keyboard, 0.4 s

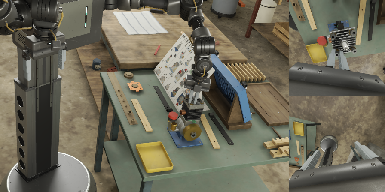R -209 696 1076, 0 100 0, -71 0 -70, 110. L 380 1038 1508, 0 100 1, 100 0 -10, 12. Base. Camera 2086, 9 57 82, 99 -15 0

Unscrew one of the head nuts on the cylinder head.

L> q50 x12
